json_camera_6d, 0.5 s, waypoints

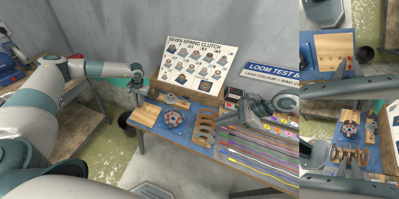R 348 115 595, -45 43 78, 43 -67 61, 18. L -68 31 787, 0 67 74, -94 -26 23, 24. Base. Camera 634, 0 -68 -74
{"right": {"position": [0.348, 0.115, 0.595], "rotation": [-0.783, -0.610, -0.117, 0.428, -0.666, 0.611], "gripper": 0.018}, "left": {"position": [-0.068, 0.031, 0.787], "rotation": [-0.345, 0.692, -0.634, -0.939, -0.256, 0.230], "gripper": 0.024}, "base": [0.000, 0.000, 0.000]}

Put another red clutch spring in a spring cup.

{"right": {"position": [0.348, 0.115, 0.595], "rotation": [-0.783, -0.611, -0.118, 0.428, -0.666, 0.611], "gripper": 0.018}, "left": {"position": [-0.068, 0.032, 0.788], "rotation": [-0.344, 0.692, -0.634, -0.939, -0.256, 0.230], "gripper": 0.009}, "base": [0.000, 0.000, 0.000]}
